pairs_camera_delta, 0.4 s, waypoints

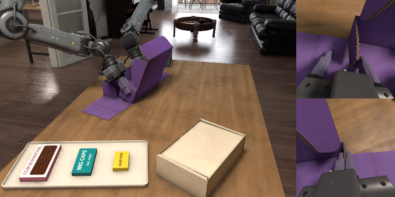R -84 -34 1126, 54 83 9, -50 40 -77, 6. L 0 -99 1342, 45 88 17, -50 40 -77, 70. Base. Camera 552, -1 -89 -46

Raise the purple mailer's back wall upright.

R: position x=-14 y=+5 z=+11 rotation rx=-7.3 ry=+6.1 rz=-11.9 grip=-6 | L: position x=+0 y=+4 z=+4 rotation rx=-0.2 ry=+0.0 rz=-0.4 | base forward=+0 left=+0 turn_left=+0.0
